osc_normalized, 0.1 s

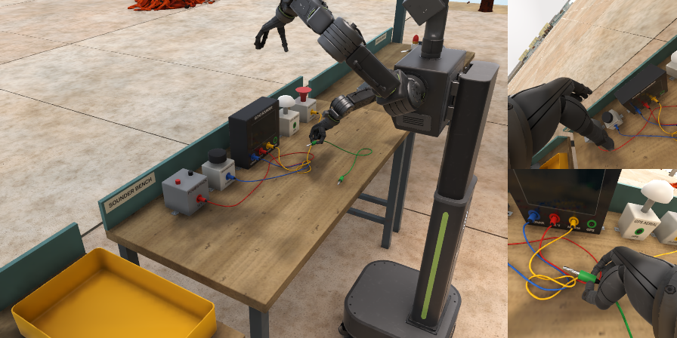R 460 -7 78, -3 45 -89, 91 -36 -21, 4, tips 15 27 90, 15 49 91, 6 37 53, -8 35 47, -18 35 43. L 528 213 535, 0 0 -100, -100 0 0, 81, tips 13 10 103, 18 -89 104, 3 -90 105, -11 -90 102, -24 -88 86. Base. Camera -290 1558 973, 49 -71 -50, -84 -55 -3

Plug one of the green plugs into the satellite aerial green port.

[0.103, -0.116, -0.008, 0.041, 0.061, -0.155, 1.00, 0.000, 0.000, 0.000, 0.000, 0.000, 0.000, 0.000, 0.000, 0.000, 0.000, 0.000, 0.000, 0.000, 0.000, 0.000, 0.000, 0.000, 0.000, 0.000, 0.000, 0.000, -1.00, 0.000, 0.000, 0.000, 0.000, 0.000, 0.000, 0.000, 0.000, 0.000, 0.000, 0.000, 0.000, 0.000, 0.000, 0.000, 0.000, 0.000, 0.000]
